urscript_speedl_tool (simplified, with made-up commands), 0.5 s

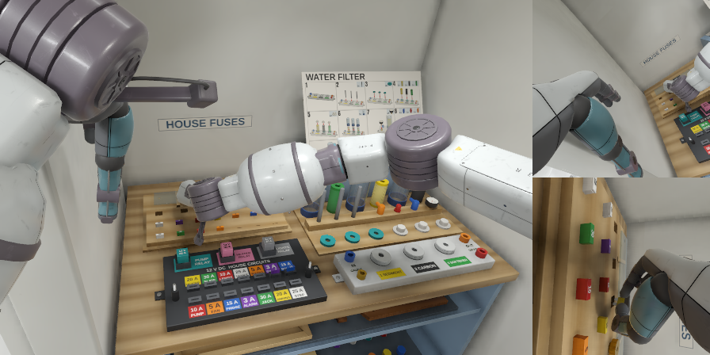R -124 612 852, 35 64 69, -87 -6 50, 4, tips 24 39 134, 27 73 136, 9 54 85. L -191 240 400, -19 96 18, 34 24 -91, 119, tips 22 14 152, 30 -130 154, 6 -130 154. Base. Camera 650, 4 52 85, 100 -7 0

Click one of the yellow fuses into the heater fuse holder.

right: speedl(in_tool([0.012, -0.001, 0.010, 0.00, 0.01, 0.00]), a=5)
right: rq_move(254)
right: set_thumb([0.000, 0.000, 0.000])
right: set_index([0.000, 0.000, 0.000])
right: set_middle([0.000, 0.000, 0.000])
left: speedl(in_tool([0.000, 0.000, 0.000, 0.00, 0.00, 0.00]), a=5)
left: rq_move(0)
left: set_thumb([0.000, 0.000, 0.000])
left: set_index([0.000, 0.000, 0.000])
left: set_middle([0.000, 0.000, 0.000])
set_base([0.000, 0.000, 0.000])
